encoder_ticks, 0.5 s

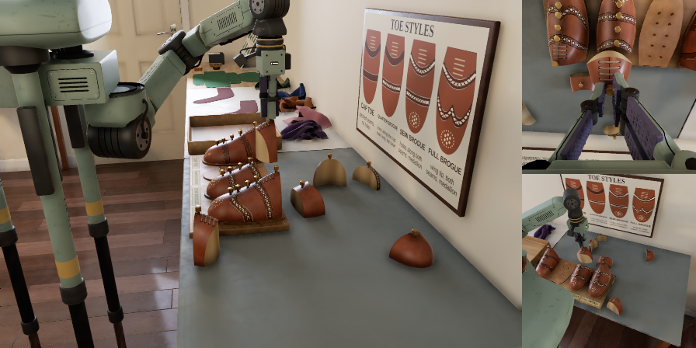R joints -70 109 58 115 57 108 121, 580 42 1036, 0 0 -100, -6 100 0, 9. Torso joints 593. Base. Camera 405 -995 1312, 13 91 -39, 99 -15 -1
1249,3293,2703,3356,2700,3281,3420,9,593,0,0,2048

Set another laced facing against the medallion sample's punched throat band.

1192,3274,2801,3443,2753,3179,3488,0,594,0,0,2048
